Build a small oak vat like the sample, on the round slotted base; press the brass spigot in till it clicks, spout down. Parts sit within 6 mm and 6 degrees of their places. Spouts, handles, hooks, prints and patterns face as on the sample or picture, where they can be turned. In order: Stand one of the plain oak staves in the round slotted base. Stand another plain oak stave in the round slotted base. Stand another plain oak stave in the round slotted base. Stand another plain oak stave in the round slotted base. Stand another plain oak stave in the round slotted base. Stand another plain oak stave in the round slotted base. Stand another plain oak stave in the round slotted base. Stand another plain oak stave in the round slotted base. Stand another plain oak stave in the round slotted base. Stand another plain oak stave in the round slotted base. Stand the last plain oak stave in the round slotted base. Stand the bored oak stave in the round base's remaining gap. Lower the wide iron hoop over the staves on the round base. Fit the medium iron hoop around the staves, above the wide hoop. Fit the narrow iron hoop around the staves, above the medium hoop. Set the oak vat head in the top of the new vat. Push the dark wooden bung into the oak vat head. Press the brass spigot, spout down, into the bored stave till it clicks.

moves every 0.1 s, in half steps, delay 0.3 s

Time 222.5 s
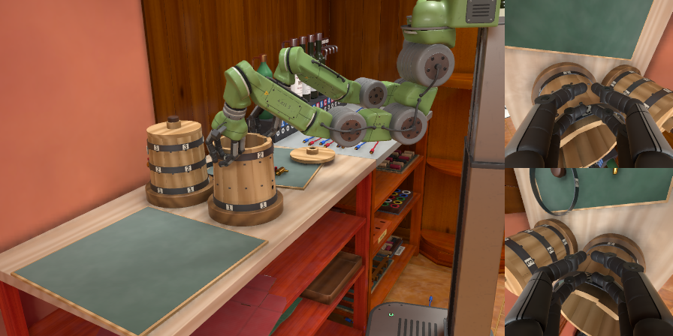C521 R501613626457590505582541459005t518490647i518511647m482511647r482489647e593589650 L474613572472590533419460542005t519510646i518490647m482490647r482511647e558593567

R517496489m500498499r500501500 L521498507
R516498496m500498499r500501500 L521500513
R506498500 L511502517
R496500501496500501500 L500504520
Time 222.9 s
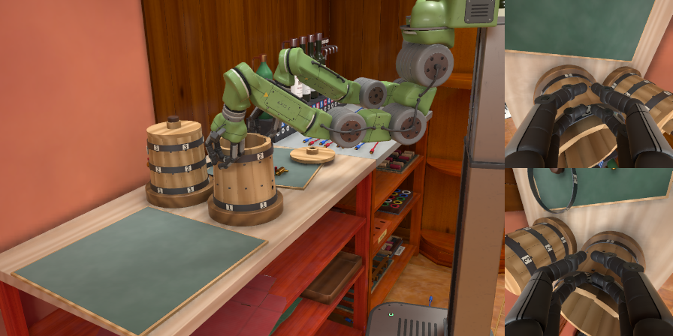C521 R502613624457590505582541459005t518490647i518511646m482511646r482489647e593589649 L474613570472590533419459542005t519510646i518490647m482489646r482511647e558593566

R494510497 L496512516
R496518493r500500499 L499522513
R499514493 L503518511m500501501
hold
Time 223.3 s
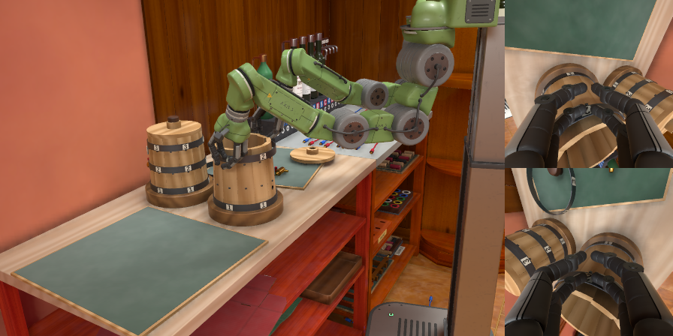C521 R503614625457590504581541459005t518490647i518511646m482511646r482489647e594590650 L476614571472590533418459541005t519510646i518490647m482489646r482510646e560594566

R501496493m500498500
Lr500498500
R501498493 L506500511
R501512493m500498500 L504514510
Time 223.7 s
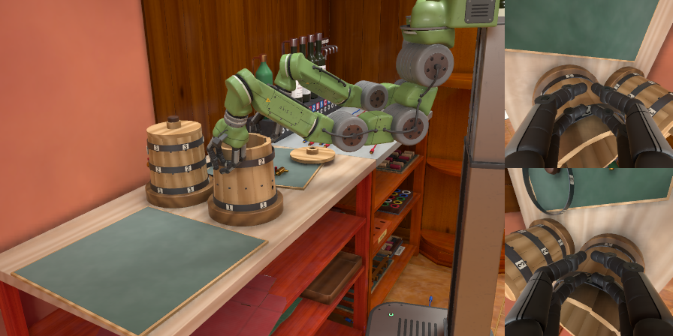C521 R502617625457590504582541459005t518490647i518511646m482511646r482489646e594592650 L475617571472590533419459541005t519510646i518490647m482490647r482511647e559596566

R500528492r500501501 L504532510
R500540492m500498500 L507544510r500498499
R500540492 L507546510m500499500
R500530492 L506536514
R500518486 L506524514
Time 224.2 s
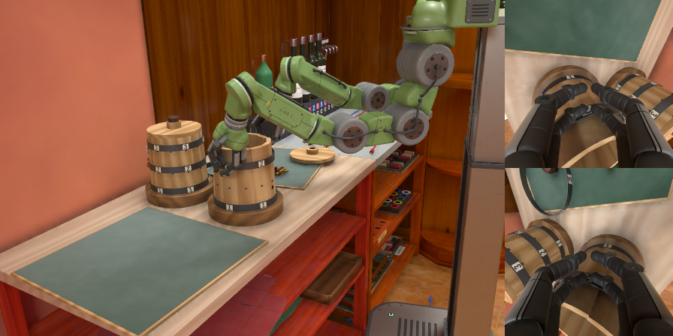C521 R502620625457590504582541459005t518490647i518511647m482510646r482489646e595593651 L475620571472590533419459542005t519510646i518490647m482490647r482511647e560598566

R500510486r500500499 L507516516r500498499
R500508486 L509516517
R498504484 L507512518
R497500486m500499500r500502499 Lm500498501
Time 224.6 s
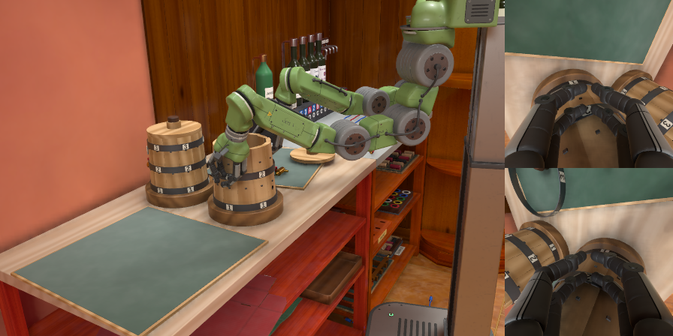C521 R502628625457590505582541459005t518490647i518511646m482510647r482489647e596597651 L475628571472590533419459542005t519510646i518490647m482490646r482511647e561602567

hold
Rm500500501 Lr500496498
R497496486m500500501 Lm500497501
R497504486m500500501r500503499 L507510518
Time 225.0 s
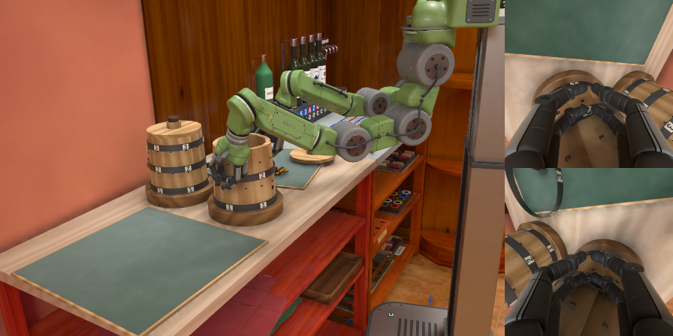C521 R502629625457590505582541459005t518490647i518511646m482509646r482488647e596598651 L475629571472590532418459541005t519510646i518490647m482491646r482512647e562603567

R497512486m500501500 L507520518m500497502
R497514486 L507524518r500495498
R498512484 L506522517
R498506484 L507516518m500497502
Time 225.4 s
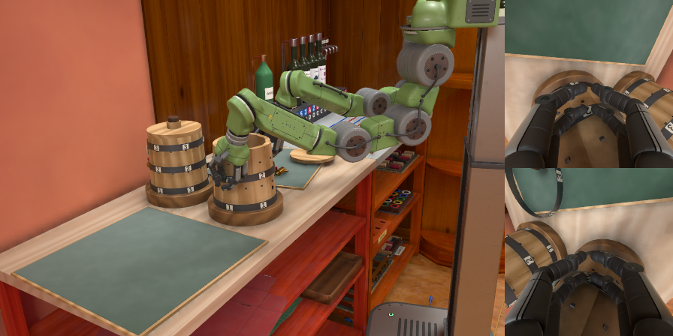C521 R502630625457590505582541459005t518490647i518511646m482510647r482489647e596598651 L475630571472590532418460541005t519510646i518490647m482491645r482512647e562604567

Lm500497502
Lr500495499
Rr500501500 Lm500496502
Rm500502502 L506508517
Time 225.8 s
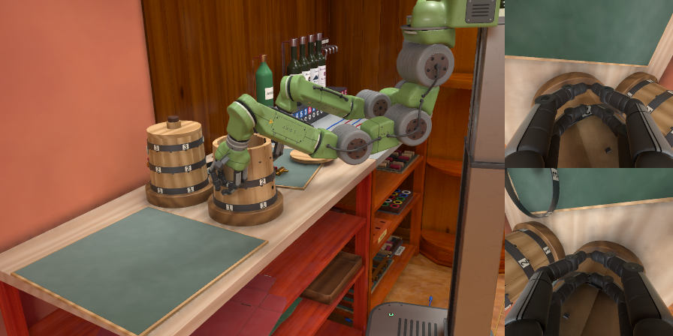C521 R502633625457590505582541459005t518490647i518511646m482509646r482490646e597600651 L475633571471590532419459541005t519510646i518490647m482490646r482511646e563605567

R501498496 L503504506m500496502
R506496506m500503502 L499498493
R507494510 L497486489m500496502
R510490515 L499468487m500499500r500499500
R513484521m500500499r500499500 L500442489m500502499r500503501
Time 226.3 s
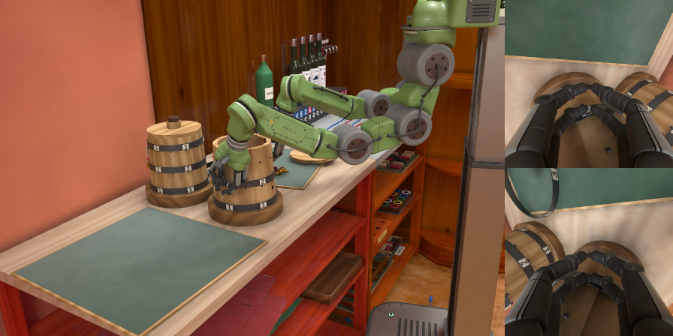C521 R503633625457590504581541459005t518490647i518511646m482509646r482490646e597600652 L475633571471590533419459541005t519510646i518490647m482490646r482510646e562605567

R517482528 L499418487
R509484534 L494404489m500502499r500503501
R500494537501500499500 L493402493
R489504548501502496500 L486412514496498499500
